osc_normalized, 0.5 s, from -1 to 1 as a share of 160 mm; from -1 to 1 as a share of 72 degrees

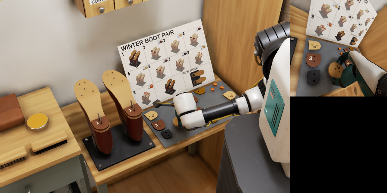R 212 -466 797, -1 0 -100, -17 -99 0, 51, tips 15 14 124, 23 80 125, 6 80 125, -10 41 59, -22 41 54. Base. Camera 368 581 1912, -1 -73 -68, -100 6 -4

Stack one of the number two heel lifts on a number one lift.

[0.263, 0.394, 0.566, 0.000, 0.000, 0.498, 0.24, 0.000, 0.000, 0.000, 0.000, 0.000, 0.000, 0.000, 0.000, 0.000, 0.000, 0.000, 0.000, 0.000, 0.000, 0.000, 0.000, 0.000, 0.000]
